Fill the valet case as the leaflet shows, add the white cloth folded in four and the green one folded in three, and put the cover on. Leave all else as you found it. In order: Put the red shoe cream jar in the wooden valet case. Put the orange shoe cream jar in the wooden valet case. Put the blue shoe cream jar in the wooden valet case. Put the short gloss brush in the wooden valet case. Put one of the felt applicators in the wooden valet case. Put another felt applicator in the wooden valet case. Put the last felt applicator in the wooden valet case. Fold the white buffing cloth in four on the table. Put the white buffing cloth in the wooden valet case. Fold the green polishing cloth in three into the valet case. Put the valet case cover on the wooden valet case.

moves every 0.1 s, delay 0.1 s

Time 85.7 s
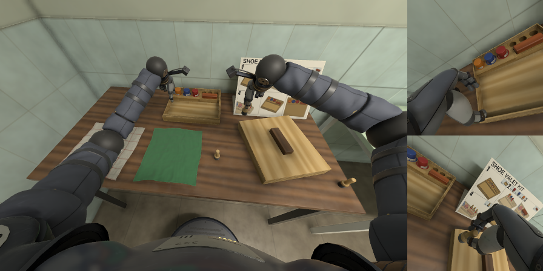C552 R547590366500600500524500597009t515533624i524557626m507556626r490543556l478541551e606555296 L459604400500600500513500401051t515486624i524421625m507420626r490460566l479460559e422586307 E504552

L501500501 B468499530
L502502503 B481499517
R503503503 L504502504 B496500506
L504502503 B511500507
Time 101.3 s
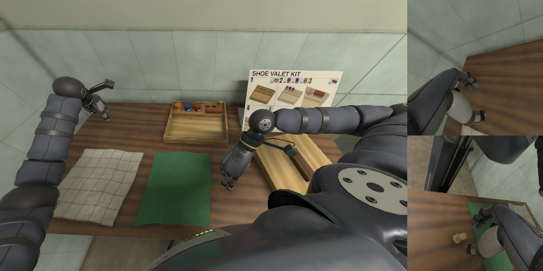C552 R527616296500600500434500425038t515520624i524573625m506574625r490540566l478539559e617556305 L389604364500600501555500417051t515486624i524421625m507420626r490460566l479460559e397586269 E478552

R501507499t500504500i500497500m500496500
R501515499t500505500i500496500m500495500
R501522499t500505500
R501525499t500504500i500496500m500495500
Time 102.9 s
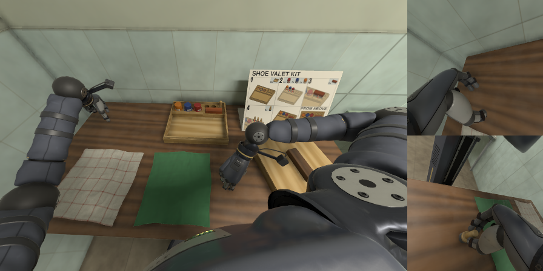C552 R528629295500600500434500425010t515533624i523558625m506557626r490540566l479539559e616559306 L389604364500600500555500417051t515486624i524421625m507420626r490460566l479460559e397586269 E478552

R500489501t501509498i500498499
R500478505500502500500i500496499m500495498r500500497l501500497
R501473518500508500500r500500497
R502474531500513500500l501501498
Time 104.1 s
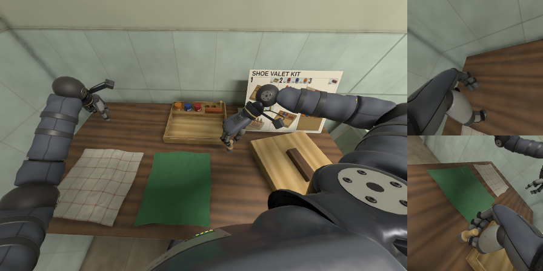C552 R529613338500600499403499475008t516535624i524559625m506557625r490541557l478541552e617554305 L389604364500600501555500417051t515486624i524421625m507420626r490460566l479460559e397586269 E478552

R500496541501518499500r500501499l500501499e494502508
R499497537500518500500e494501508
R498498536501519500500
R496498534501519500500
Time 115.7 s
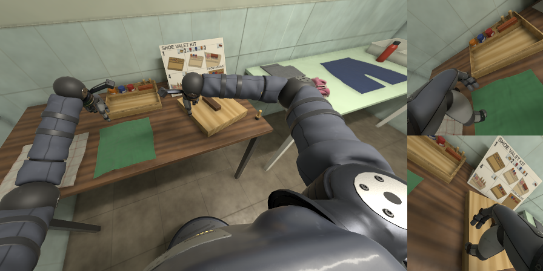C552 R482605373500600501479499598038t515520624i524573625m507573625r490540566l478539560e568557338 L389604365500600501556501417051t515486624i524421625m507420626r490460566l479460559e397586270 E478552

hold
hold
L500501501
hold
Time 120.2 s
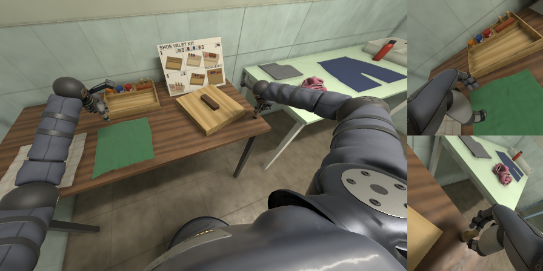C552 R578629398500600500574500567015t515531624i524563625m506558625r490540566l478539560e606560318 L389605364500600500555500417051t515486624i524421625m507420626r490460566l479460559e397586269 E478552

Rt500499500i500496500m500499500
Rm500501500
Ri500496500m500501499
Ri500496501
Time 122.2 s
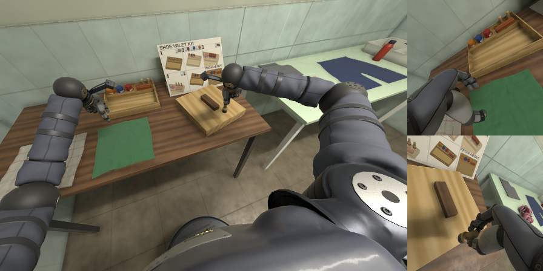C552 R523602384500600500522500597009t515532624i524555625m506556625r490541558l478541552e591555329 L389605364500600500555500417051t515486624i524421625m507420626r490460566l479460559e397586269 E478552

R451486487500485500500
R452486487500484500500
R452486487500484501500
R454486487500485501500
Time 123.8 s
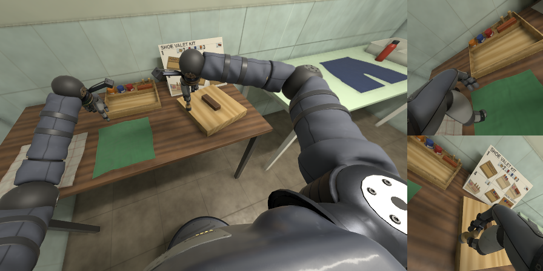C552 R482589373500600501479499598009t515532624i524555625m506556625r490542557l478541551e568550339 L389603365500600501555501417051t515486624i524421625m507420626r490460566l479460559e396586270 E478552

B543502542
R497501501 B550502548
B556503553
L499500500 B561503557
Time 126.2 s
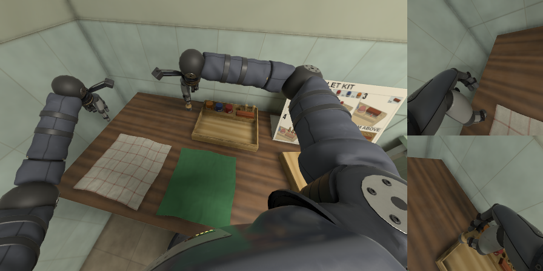C552 R483589373500600500479500598009t515532624i524555625m506556625r490542557l478541551e569550338 L389604364500600500555500417051t515486624i524421625m507420626r490460566l479460559e397586269 E478552

R515504508500508500500
R524506513500512500500t502509498i499496499r500501499
R530507515500515500500
R534508516500517500500
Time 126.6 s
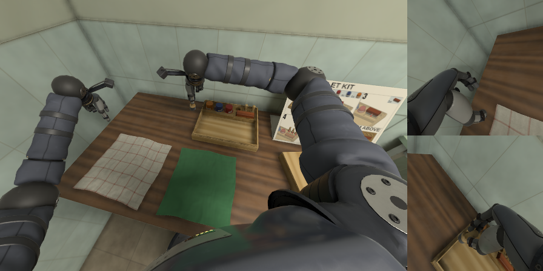C552 R489591376500600500489500599009t515532624i524555626m506556625r490542557l478541551e572551337 L389604364500600500555500417051t515486624i524421625m507420626r490460566l479460559e397586269 E478552

R534509517500517500500
R534509518500518500500e512500496
R534509518500518500500
R535508517500518500500t500508498i499495498
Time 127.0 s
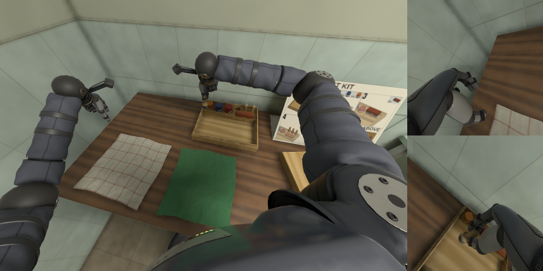C552 R505595385499600500519500598009t516533625i524556626m506557625r490543556l478541551e579552335 L389604364500600500555500417051t515486624i524421625m507420626r490460566l479460559e397586269 E478552

R535508517500518499500
R534508517500517499500
R534509518500517500500
R534508518500518500500e505500498
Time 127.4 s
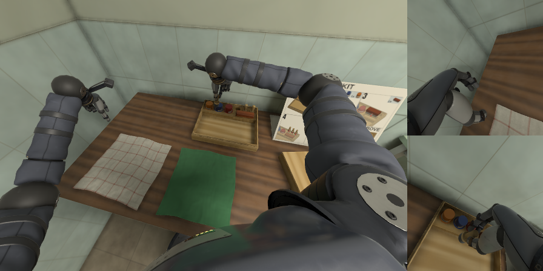C552 R521599392500600500544500590009t515532625i524555626m506557625r490543556l478541551e583554333 L389604364500600501555500417051t515486624i524421625m507420626r490460566l479460559e397586269 E478552

R534508517500518500500
R534508517501518500500
R535509518501518499500
R535510518500517499500
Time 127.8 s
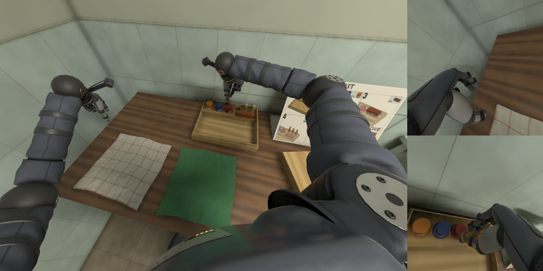C552 R534602399499600500565500576009t515532625i524555626m506557625r490543556l478541551e584554333 L389603364500600500555500417051t515486624i524421625m507420626r490460566l479460559e397586269 E478552

R533511517500517500500
R528518514500515500500
R522526511500512500500e495507501
R513526507500507500500
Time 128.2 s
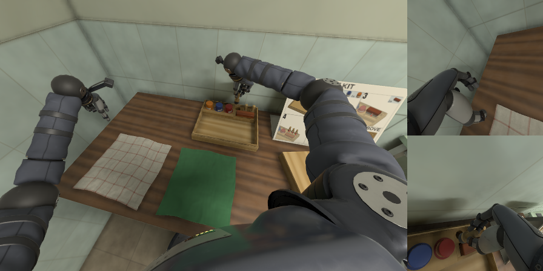C552 R549610407500600500583501556009t515532625i524555626m506557625r490543556l478541551e583558333 L389603364500600501555500417051t515486624i524421625m507420626r490460566l479460559e397586269 E478552

R505521503t500509497
R501512500
hold
Rt500508498
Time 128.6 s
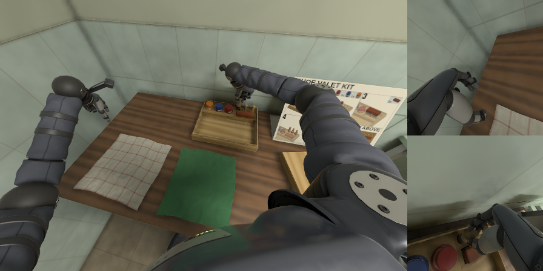C552 R552618408499600500585501553008t515533624i524555626m506557625r490543556l478541551e582560333 L389604364500600500555500417051t515486624i524421625m507420626r490460566l479460559e397586269 E478552

hold
R500500500501500499500
R501502500501500498500
R501504499501500497500
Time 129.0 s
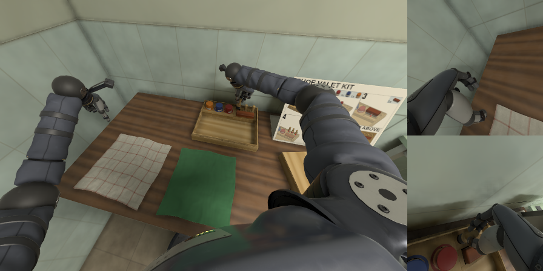C552 R552618408501600501585499553009t515533624i524555626m506557625r490543556l478541551e582561333 L389604364500600500555500417051t515486624i524421625m507420626r490460566l479460559e397586269 E478552

R500505499
R500505500
R500505500
R500505500
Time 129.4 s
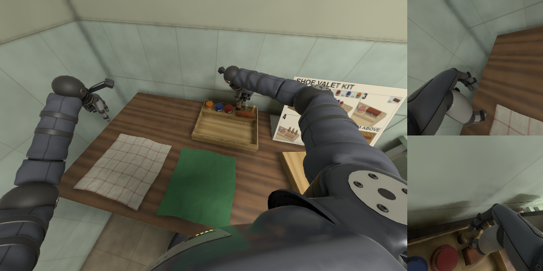C552 R552620408503600501585497552009t515533624i524555626m506557625r490543556l478541551e581562333 L389604364500600500555500417051t515486624i524421625m507420626r490460566l479460559e397586269 E478552

R500506500
R500506499
R500505499
R500505500
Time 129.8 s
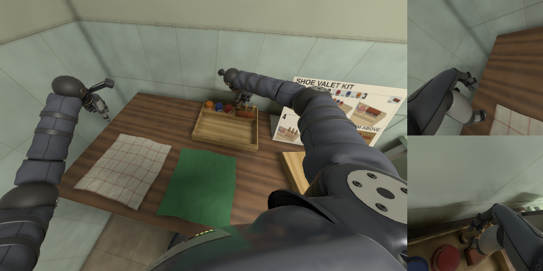C552 R552622408503600501585497553009t515533624i524555626m506557625r490543556l478541551e581563333 L389604364500600500555500417051t515486624i524421625m507420626r490460566l479460559e397586269 E478552

R500505500
R500506500
R500506500
R500505500
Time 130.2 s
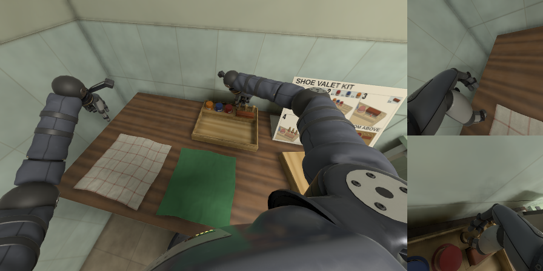C552 R552625408503600501585497552009t515533624i524555626m506557625r490543556l478541551e581564333 L389604364500600500555500417051t515486624i524421625m507420626r490460566l479460559e397586269 E478552

R500505500
R500505500t502508498
R500505499
Rt502510497
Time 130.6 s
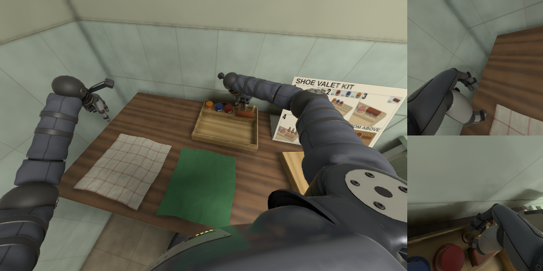C552 R552627409503600502585497552008t515533624i524555625m506557625r490543556l478541551e580565333 L389604364500600501555500417051t515486624i524421625m507420626r490460566l479460559e397586269 E478552

R500503500i498495498m500495498
Rt500512496i498494498
Rt500511496
Rt500505498i500497499m500498499
Rt500499500i501500500m499500500
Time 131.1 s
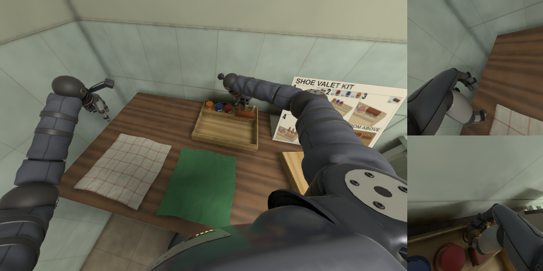C552 R552627408503600501585497552008t516533624i524555625m506557625r490543556l478541551e580565333 L389604364500600501555500417051t515486624i524421625m507420626r490460566l479460559e397586269 E478552

Rt500498500i500502500m500502500
Rt500497500i500503500m500503500
Ri499503500m500503500
Rm500502500
Rt500501500i500505500m500502500r500499504l500499503
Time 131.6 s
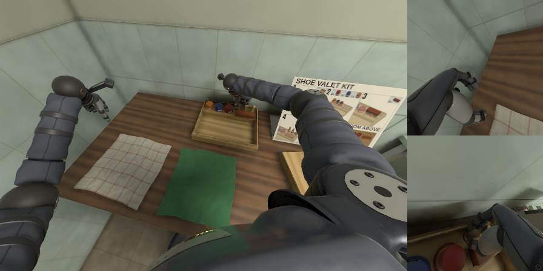C552 R552628408503600501585497553015t516530624i524558625m506560625r490543556l478541551e580565333 L389604364500600500555500417051t515486624i524421625m507420626r490460566l479460559e397586269 E478552

Ri500504500m500502501
R500495500r500497504l501497504
R500487500i500502500m500501500r500498504l501499505
R500487500
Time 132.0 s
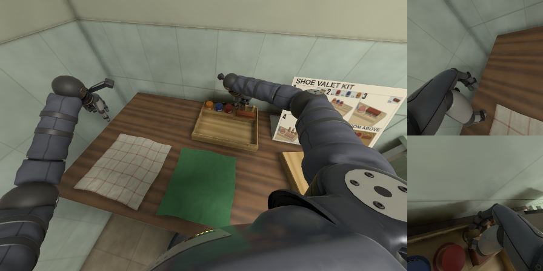C552 R552626408503600501585497552017t516531624i524562625m506562626r490540561l479539555e581564333 L389604364500600500555500417051t515486624i524421625m507420626r490460566l479460559e397586269 E478552

hold
Rr500500502l500500502
R500500500
Rr500500502
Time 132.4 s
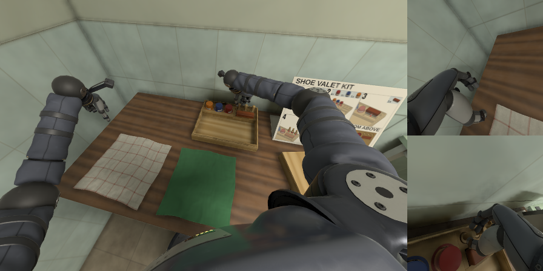C552 R552624408503600501585497553017t516531624i524563625m506562625r490540564l479539559e581563333 L389604364500600500555500417051t515486624i524421625m507420626r490460566l479460559e397586269 E478552

Rt499498500i500501500m500502500 Lt500499500i500501500m500502500
R500499500t499497500i500503500m500504500 Lt500491500i500509500m500510500
R500498500 Lt500488500i500512500m500513500
R499491499 L500501500500501500500t500492500i500508500m500505499
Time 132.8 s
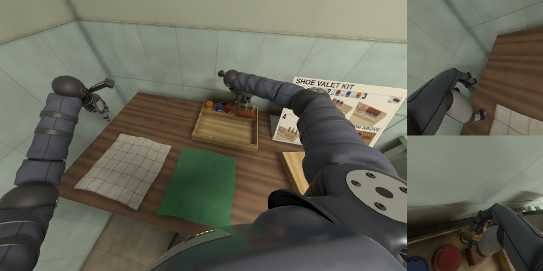C552 R552623408503600501585497553023t515528624i524565625m506566625r490540566l479539560e581563333 L389604364500600500555500417035t515479625i524428626m507429626r490460566l479460559e397586269 E478552

R497481497500499500500e503490501 L500502499500503500500t500495499i499502499m499503498
R486480490500496500500e503490501 L499504498500506500500t499498500i500503500m500503500
R471487480499492500500e502494500 L499505498500507500500t500499500i500502500m500502500
R460495474499489500500e498499501 L499506498500509500500t500495499i500504500m500503500r500500498l500500499
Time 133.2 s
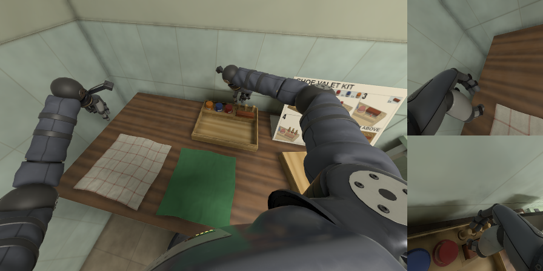C552 R546616404503600501582497558023t515528624i524566625m506566625r490540566l479539560e582560333 L389605364500600500549500413026t515474624i524433625m507433625r490460566l479460559e396587268 E478552

R456500471500488500500e495501502 L499507499500510500500t500498500i500501500m500501500r501500500l500501500
R456503470500487500500 L499508499500511500500t500495499i499502499m500503499r500500499l500500499
R456503470499487501500 L500508498500511500500t500499500i500501500m500501500r500500501l500500501
R455503470499487501500 L500508497500512500500t500502500i500499500m500499500
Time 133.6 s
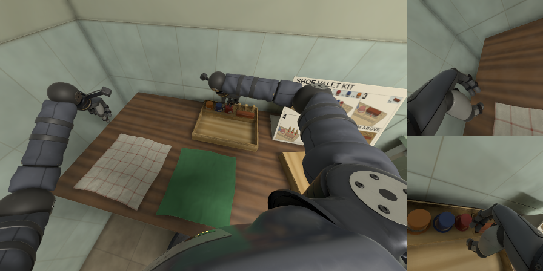C552 R526617391502600502569497572023t515528624i524566625m506566625r490540566l479539560e579561334 L389609363500600500534500406020t515470624i523435625m506435624r490460565l479461559e394588265 E478552

R455503470499487501500e484503505 L499508498500512500500
R455503470499487500500e480502506 L498508498500511500500
R455503471499487500500e477504506 L499508498500511500500
R456503471500487501500e476505505 L499508498500511500500
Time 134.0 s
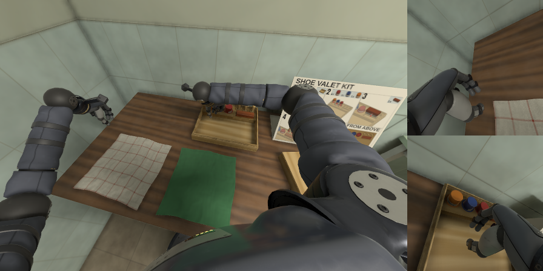C552 R507618378502600501553498585023t515528624i524566625m506566625r490540566l479539560e571563336 L388612362500600500517500401024t515473624i524434625m507433625r490460566l478461560e393589263 E478552

R456503470500488501500e473504505 L499508498500512500500
R456503470499488500500 L500508498500512500500
R455503470499487500500 L499509498500511499500
R455503470500487501500 L499508498500511499500
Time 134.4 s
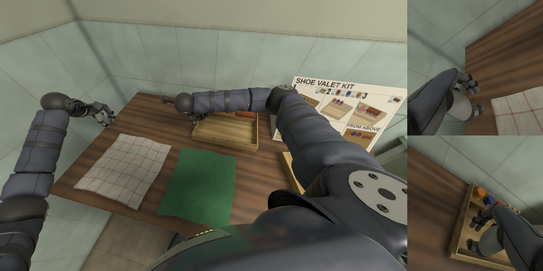C552 R489619366501600501539499592023t515528624i524566625m506566625r490540566l479539560e561564338 L388615362500600500501500400024t515473624i524434625m507433625r490460566l478461560e392589262 E478552

R456503470500487501500e467505500 L500508498500511500500
R456503470499487500500e465503499 L500508498500511500500
R456502471499487500500e464501498 L500508498500511500500
R457503471500488501500e465502496 L500508498500510500500
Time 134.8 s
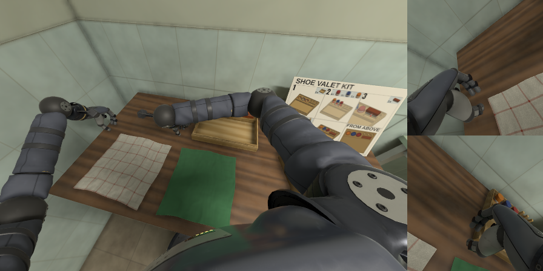C552 R467621352501600500517500599023t515528624i524566625m506566625r490540566l479539560e543567338 L388620361500600500483500402024t515473624i524434625m507433625r490460566l478461560e391589261 E478552

R459503473500488501500 L500508499500509500500
R467505478499490500500 L500508499500506500500
R480509486500494500500 L500508499500504500500
R490508493500497501500 L500507499
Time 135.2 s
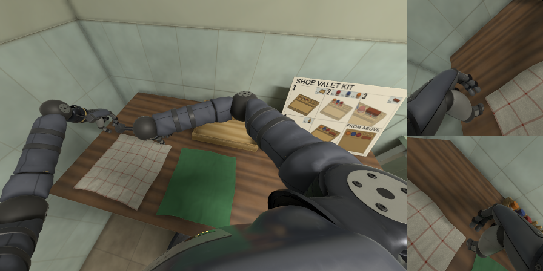C552 R453623342501600500503500600023t515528624i524566625m506566625r490540566l479539560e531569335 L388623360500600500473500404024t515473624i524434625m507433625r490460566l478461560e392589262 E478552

hold
R500500500
hold
L500500500
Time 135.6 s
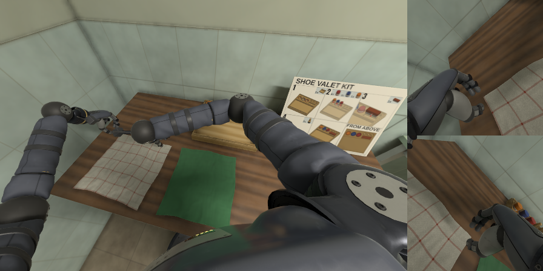C552 R452624342500600500502500600023t515528624i524566625m506566625r490540566l479539560e530570335 L388624360500600500472500404024t515473624i524434625m507433625r490460566l478461560e392589261 E478552

R501507499 L502507499
R502517498 L506516497
R502525498 L507524495
R501528498500499500500e500510497 L507528495
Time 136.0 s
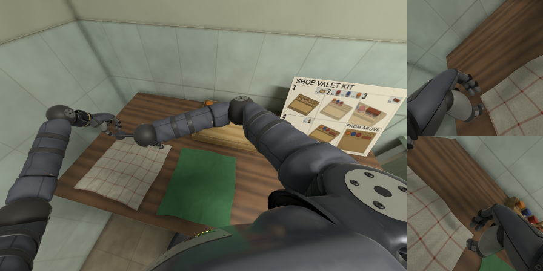C552 R453631341500600500502500600023t515528624i524566625m506566625r490540566l479539560e531573334 L389630359500600500472500404024t515473624i524434625m507433625r490460566l478461560e393593260 E478552

R501525498 L505526497
R500518500 L502519499
R500510500 L500511500
R500504500
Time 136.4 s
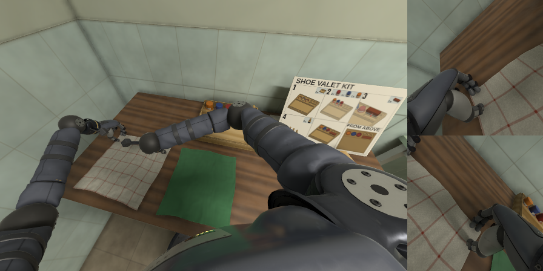C552 R453638341500600500501500600023t515528624i524565625m506566625r490540566l479539560e531576333 L391639359500600500472500404024t515473624i524434625m506433625r490460566l478461560e395596259 E478552

hold
Rt500499501 L500502500t500495499i500501500m500502500r500500499l500500499
Rm500500501 Lt501491498i500503499m500504499r500500497l501500497
Rt501499501i500501501 Lt501490498i499504499m500504499
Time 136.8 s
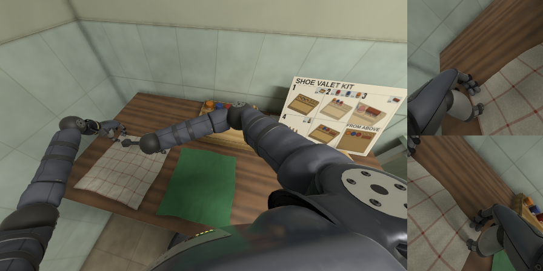C552 R453638341499600500501500600023t514528624i524566625m506566625r490540566l479539560e530576333 L391639359500600500472500404019t515469623i524435625m506435624r490460565l479461558e395596259 E478552

L500503500i499504499m500503499r500500497l501499497
Lt499507502i500497501m500497501r500500502l500500502
Ri500502500m501501500 Li501495502m500496502r500500502l500500502
Rt501498500 Lt499508502i501494502m500495502l500501502
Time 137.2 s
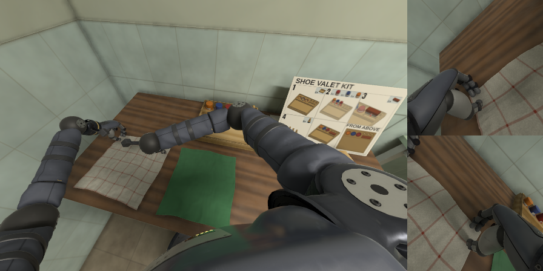C552 R453638341499600500501500600023t515528625i524566626m506566625r490540566l479539560e530576333 L391639359500600500472500404016t516467623i523437624m506436624r490460565l479461558e395596259 E478552

L499503500t499507502i501494502r500500502l500500501
Lm500496501
R500501501500500500500 L500501501t500505500i501495501r500500501l500500501 B500500500
Lt500505500i501495501
Rm499501500 Lt500504500
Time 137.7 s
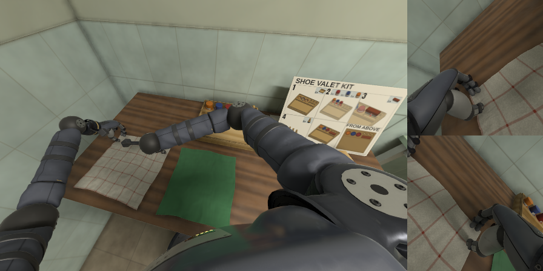C552 R453638341499600501501499600024t515528624i524566625m507566625r490540566l479539560e531576333 L391638359500600500472500404025t515473624i524434625m506433625r490460566l479461559e395596259 E478552

Lt500501500i501496501
Lt500498500
L499503501
R500504501499500499500t501498501m500499500 L499505501m500500501
R500505501 L499507501i500498500
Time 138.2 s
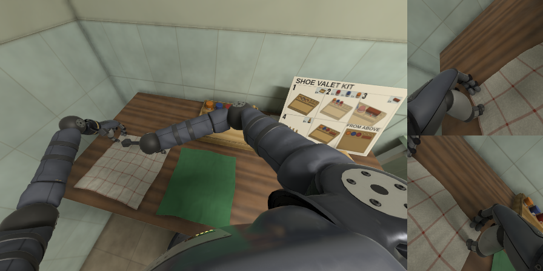C552 R453638341499600500501500600024t515527624i523566625m506567625r490540566l479539560e530576333 L390638359500600500472500404026t515474624i524433626m506432625r490460566l479461560e395596259 E478552

Lm499501500
Ri501501500
Lt500499500
Li500498501
Rt500505500i500496500m500496500 Lt500495500i500504500m500505500
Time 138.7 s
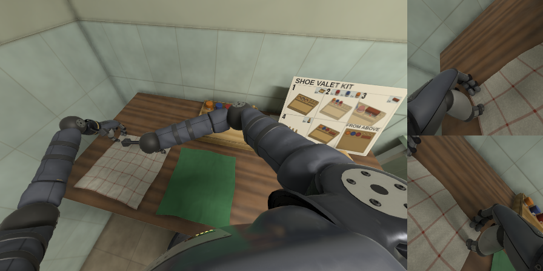C552 R452638341500600500501500600024t515528625i524566625m506566625r490540566l479539560e530576333 L390639359500600501472501404026t515474624i524433625m506433625r490460566l479461560e395596260 E478552

Li500505500
R500506501t500506499i500496500m500495500 Lt500495500i500506500m501505500
Rt500507499i500495500m500495500 Lt500495500i500505500m500505500
Rt500501499m500495500 Lt500495500i500506500m500505500
